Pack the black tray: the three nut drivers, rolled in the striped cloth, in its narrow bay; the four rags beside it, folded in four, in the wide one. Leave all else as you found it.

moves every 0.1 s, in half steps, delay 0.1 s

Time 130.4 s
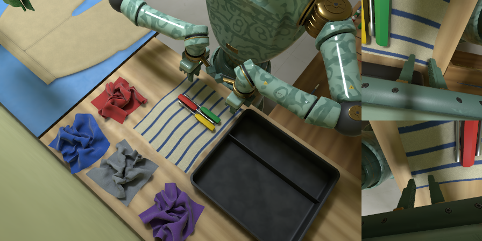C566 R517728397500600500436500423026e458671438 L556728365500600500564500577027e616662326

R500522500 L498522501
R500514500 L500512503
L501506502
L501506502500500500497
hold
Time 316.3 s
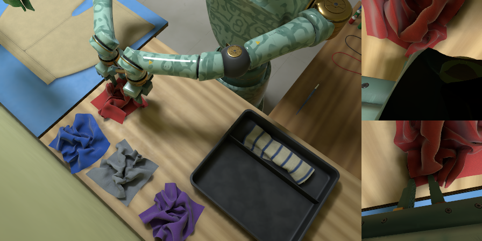C566 R446731396500600500436500423026e445666468 L472724374500600500543500590027e544661369

L503498497500466500500e500490497
L503500497500466500500
L502498499500466500500
L503498500500466500500
L504498499500466500500
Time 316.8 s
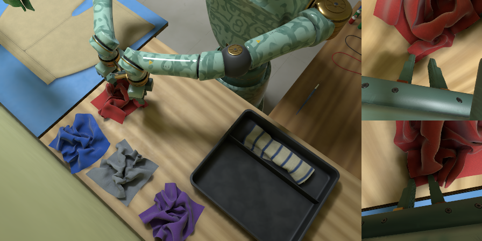C566 R446731397500600500436500423026e445666468 L472724373500600500508500600027e544659368

L503500497500466500500
L502500499500466500500
L503498500500466500500
L503498500500464500500
L504498499498464501500
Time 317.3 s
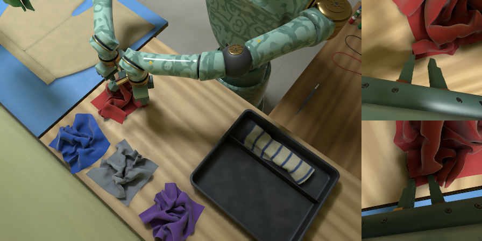C566 R446731397500600500436500423026e445666468 L473724373500600501474499597027e544658367

L503498500498466501503
L502498499500466500500e498490501
L502500499500466500500
L503498500500466500500
L503500500500466500500
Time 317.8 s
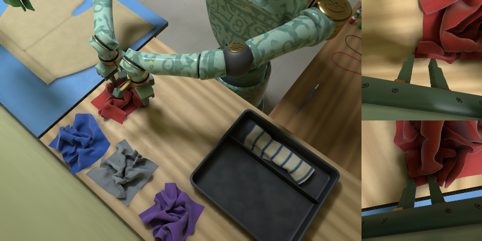C566 R446731397500600500436500423026e445666468 L473724373500600500444500583030e544656366

L502506499500468500500
L502514499500472500500
L502518499500478500500
L500518497500484500500
L500516500500490500500
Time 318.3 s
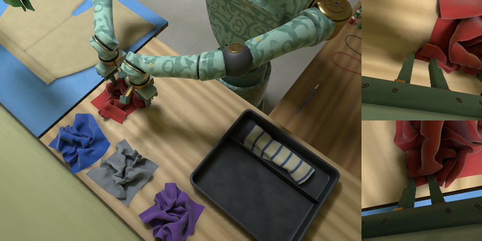C566 R446731396500600500436500423026e445666468 L473728372500600500426500568030e544657367

L500510500500494500500
L500504500498496501500
hold
hold
hold
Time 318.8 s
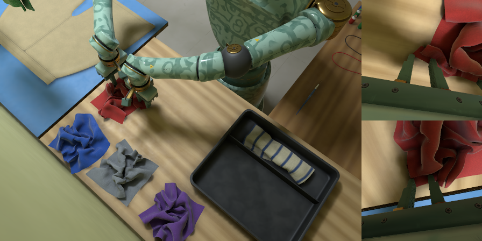C566 R446731397500600500436500423026e445666468 L473730372500600500423500564030e544659368

R500500500 L500500500
R500504500 L496500498
R502504499 L496502498
R501504502 L500504500
R501504502 L503504500
R501506502 L501504502
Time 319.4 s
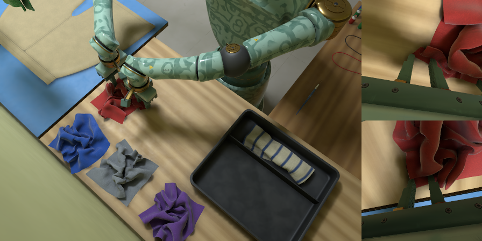C566 R446732396500600500436500423026e445667468 L473730372500600500423500564030e543660369

R500506500500500500496 L500504500500500500495
L502504499
R499506498500500500496 L503504497502500499495
L503504497
R497504497500500500495 L503504497500500500495
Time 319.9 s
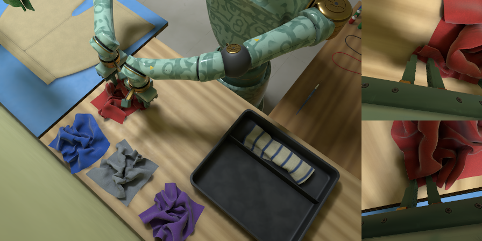C566 R445732396500600500436500423018e445667467 L473731371499600501423499564021e544660368

L505504496
R497504497500500500496 L505504496499500498495
L505504496
R499504498500500500497 L503504497499500498497
R497506497 L505504496
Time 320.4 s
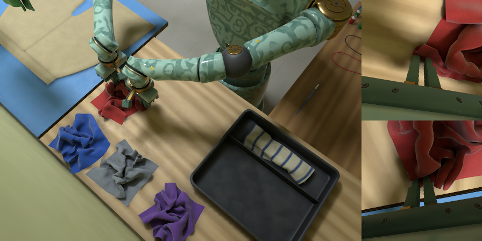C566 R445732395500600500436500424002e445667467 L473731371499600500423499564006e544660367

R497504497500500500495 L505504496502500499495
hold
R499506498 L503504497
hold
R500504500
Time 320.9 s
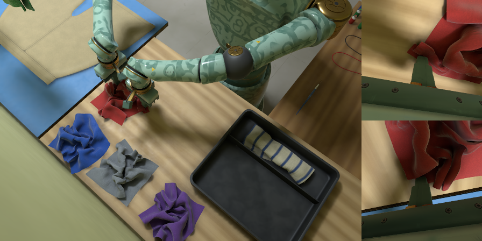C566 R444732395500600500436500423000e445667466 L474731370499600501423499564000e545660366

hold
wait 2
R505502503 L508504504
R513498510 L515504506
R521494516 L525506508
R525490518 L533506511
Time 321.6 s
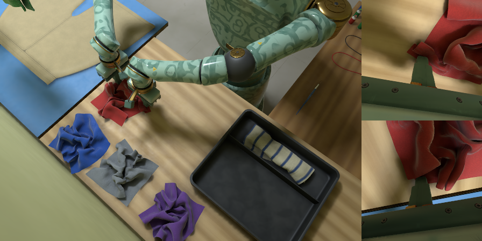C566 R446732396500600500436500423000e445667467 L476731371499600501423499564000e546659364

R527490517 L537506510
R528492515 L539506506
R527496514 L539506503
R527498511 L538506502
R526498509 L537506500
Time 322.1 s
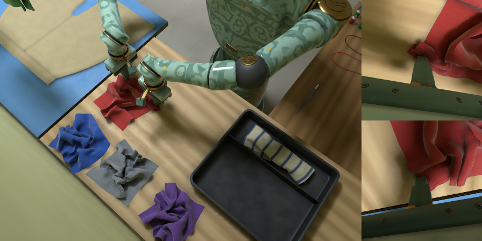C566 R454730400500600500436499424000e444666471 L485731373499600500423499564000e552654355

R525496508 L538506499
R525496508 L540506498
R525498505 L540506495
R524500503 L539506493
R524500503 L538506492
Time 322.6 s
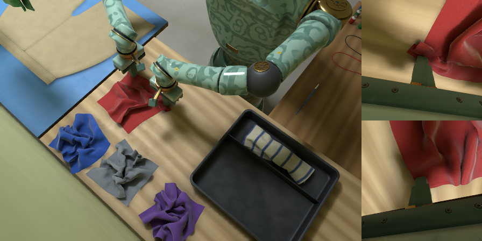C566 R461730402500600500435500424000e444665471 L496731372499600500423499564000e560651347

R523498502 L538504489
R521498498 L537504488
R520498496 L534506487
R519500497 L529504488
R513500497 L524504491
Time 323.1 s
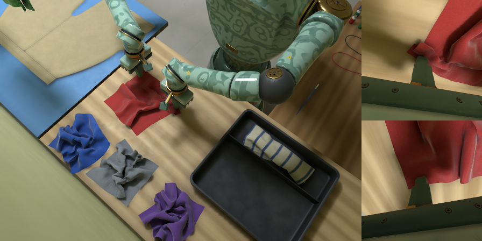C566 R467730402500600500436500423000e444665470 L504731369499600501423499564000e566649341

R506500498 L518504493
R503498500
hold
R500500500
hold
hold
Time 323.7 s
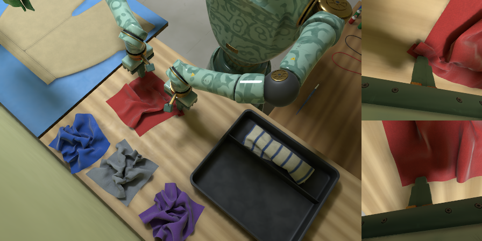C566 R468730402500600500436500424000e444665469 L506731368499600501423499564000e568649340

hold
R503498500502500499510 L503498500499508498510
R505496503502500499515 L503490497499516498500
R507494505 L502478499499524498500
R507494505500500500506 L502472499499530498505
R507496505 L500478497500534500500
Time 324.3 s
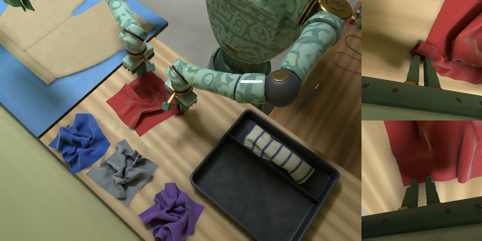C566 R469729402500600500436500424021e444665469 L506727367500600500433500575015e568647340

R507498505 L500488497502536499500
R505498503 L500494497502538499500
R504498502500500500503 L500496497500538500504
R504500502 L500496497500538500500
R504500502 L500496497500538500500
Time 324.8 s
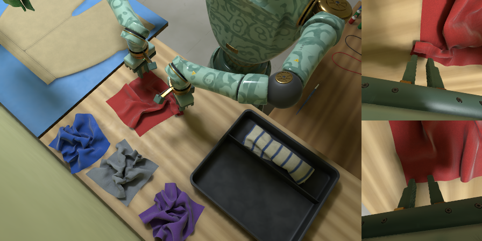C566 R470728403500600500436501424024e444664469 L506725366501600500461500592019e570649339

R504500502 L500498497500538500500
R504500502500500500504 L502498499500538500504
R503498503 L500498497500538500500
R504498505 L500498497500538500500
L500498497500538500500
